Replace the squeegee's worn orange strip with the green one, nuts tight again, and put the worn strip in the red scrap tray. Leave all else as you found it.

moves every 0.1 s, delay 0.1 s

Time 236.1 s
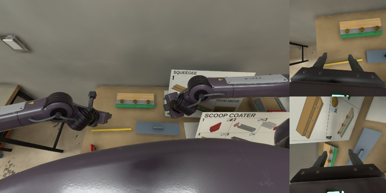C560 R531650320487591540526542413070e612561291 L447650309502591542598507480070e376562258 E492560

done
